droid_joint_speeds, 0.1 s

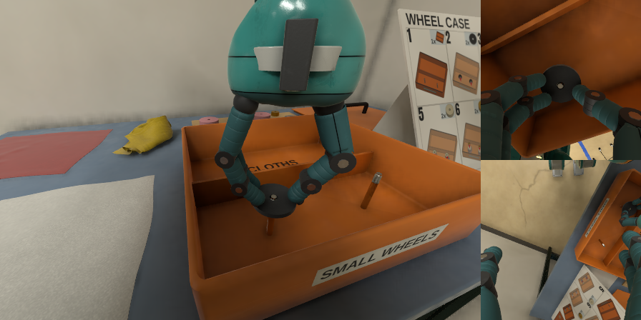R joints 112 52 -48 115 124 -110 8, 293 -83 343, 0 0 -100, 0 100 0, 126, tips 0 -75 146, 12 74 147, -12 74 147. L joints 88 62 -75 138 -92 84 39, 299 140 80, 1 1 -100, 56 -83 0, 25, tips 0 21 144, 12 -24 146, -12 -18 145. Torso joints 478. Base. Head 45 30. Camera 172 64 196, 61 61 -50, 71 -71 0

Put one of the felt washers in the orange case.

[0.00, 0.00, 0.00, 0.00, 0.00, 0.00, 0.00, 0.00, 0.000, 0.000, 0.000, 0.000, 0.000, 0.000, 0.000, 0.000, 0.000, -0.03, -0.01, -0.02, 0.00, -0.04, -0.01, 0.00, 0.92, 0.000, 0.000, 0.000, 0.000, 0.000, 0.000, 0.000, 0.000, 0.000, 0.000, 0.000, 0.000, 0.00, 0.00, 0.00]
